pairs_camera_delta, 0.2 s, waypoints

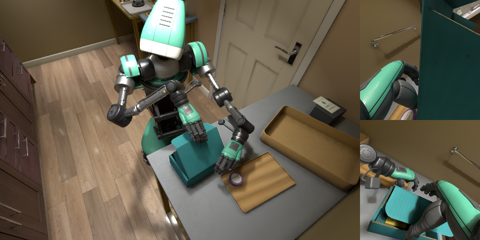R 79 49 846, 26 76 60, 40 49 -78, 96, tips 16 -13 123, 21 106 124, 4 106 125, -13 107 121, -28 104 102. L 172 212 837, -31 88 35, 43 -20 88, 29, tips 18 -22 125, 24 -66 125, 6 -66 125, -10 -40 66, -22 -39 60. Base. Camera 1693, -2 -65 -76

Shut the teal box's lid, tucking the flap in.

R: position x=+7 y=-3 z=-26 rotation rx=-1.3 ry=+0.3 rz=-0.2 thumb thumb_x=+1 thumb_y=+0 thumb_z=+0 index index_x=+0 index_y=+0 index_z=+0 middle middle_x=+0 middle_y=+0 middle_z=+0 ring ring_x=+0 ring_y=+0 ring_z=+0 little little_x=+0 little_y=+0 little_z=+0 | L: position x=-1 y=+1 z=+1 rotation rx=-0.1 ry=+0.1 rz=+0.3 grip=-4 thumb thumb_x=-2 thumb_y=-5 thumb_z=-1 index index_x=+0 index_y=+0 index_z=+0 middle middle_x=+0 middle_y=+0 middle_z=+0 ring ring_x=+0 ring_y=-1 ring_z=-2 little little_x=+0 little_y=+0 little_z=+0 | base forward=+0 left=+0 turn_left=+0.0
